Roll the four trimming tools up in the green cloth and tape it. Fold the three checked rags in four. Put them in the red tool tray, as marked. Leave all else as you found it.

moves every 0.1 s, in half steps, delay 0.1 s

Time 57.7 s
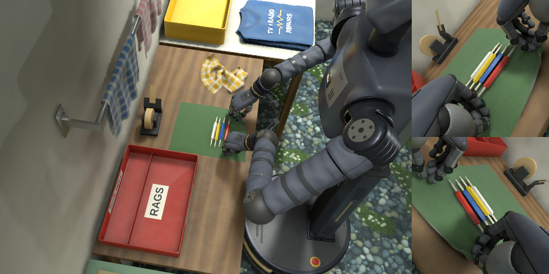C557 R545827484499600499404499473000t515545621i521552624m504553623r488552622l473553609e637761529 L539825445497600502582504443003t515462624i521444626m504444625r488444621l472443610e544750355

L505500495t500513500i500487500m500488500r500490500l500487500
Lr500490500
Lr500492500l501493500
hold
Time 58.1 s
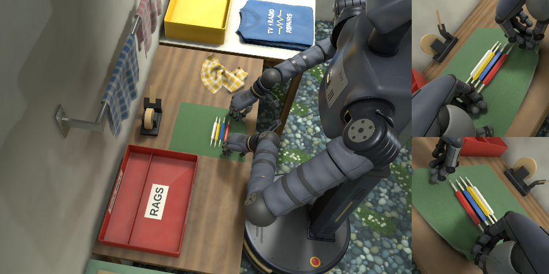C557 R545827484499600499404499473000t514545621i520553624m504553623r488552622l473553609e637761529 L540825443497600502582504443032t515476625i521430626m504430626r488431621l472428610e545750354

hold
hold
hold
L500504502
L500506502
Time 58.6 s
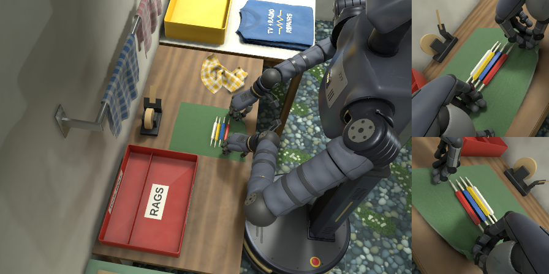C557 R545827484499600499404499473000t514545621i520553624m504553623r488552622l473553609e637761529 L540825443497600502582504443034t515478625i521429626m504429626r488428621l473427610e545750354

L500508502
L500508502
hold
hold
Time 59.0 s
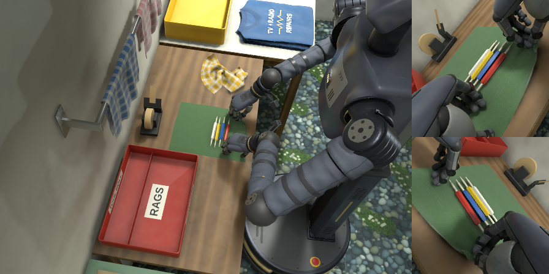C557 R545827484499600499404499473000t514545621i520553624m504553623r488552622l473553609e637761529 L540826444497600502582504443034t515478625i521429626m504429626r488428621l473427610e546751354

hold
L500502500
L498504500
L498506500
L498508500
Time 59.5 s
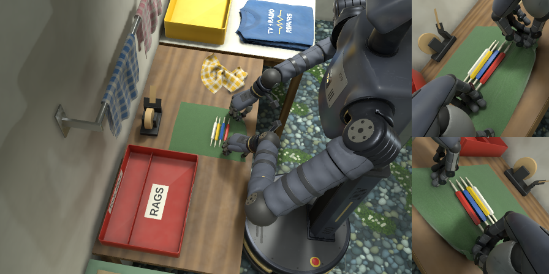C557 R545827484499600499404499473000t514545621i520553624m504553623r488552622l473553609e637761529 L540827444497600502582504443035t515478625i521429626m504429626r488428621l473427610e546751354

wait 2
Lt501497500i500502500m500501500r500502500l500501500
hold
L496508501t501496499i500503499m500502499r500507500l500507500
L494508501500500500500t501489498i500505499m500504499r500507500
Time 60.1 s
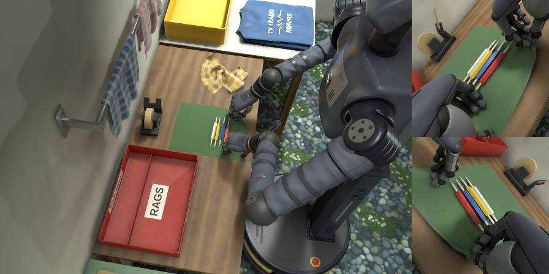C557 R545827484499600499404499473000t514545621i520553624m504553623r488552622l473553609e637761529 L541827444497600502582503443033t514478624i521430626m504430626r488430621l472428610e546751354

L494506501t502483496i500508498m500505498
L494504501t502479495i499509498m501505499
L495504503t501488497r500502500l500502499
Lt501490497i500506498m500504499r500502500l500503499
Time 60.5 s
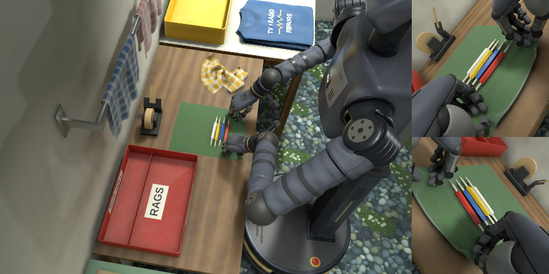C557 R545827484499600499404499473000t514545621i520553624m504553623r488552622l473553609e637761529 L540828444497600502582503443007t516460620i521440623m504435624r488436621l472434610e546751355

L496504503i500505499m500504499r500503500l500504500
L496506503t500495499m500504500r500503500
L496508503i500503500m500503500r500503500l500503500
L498510500t500495499i500503500m500503501r500503500l500503500
